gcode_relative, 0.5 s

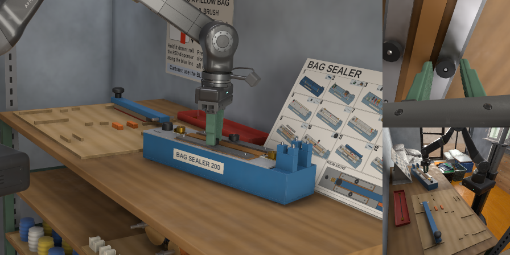R 476 -397 99, 0 0 -100, -93 -36 0, 35. Base. Camera -607 -1275 461, 73 64 -24, 67 -75 4

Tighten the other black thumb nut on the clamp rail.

G91 G1 X0.5 Y0.3 Z-0.1 A-0.1 B0.0 C-11.5 S0.2
